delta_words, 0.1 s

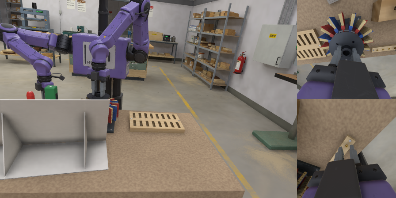R -521 453 987, 0 100 0, -77 0 63, 23. L -216 338 900, 0 100 0, -97 0 23, 33. Base. Camera 515, 4 36 93, 99 -10 0

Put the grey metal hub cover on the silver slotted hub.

R left 1 down 17 tipaway 0 L right 1 down 5 away 1 close 10 B500500500
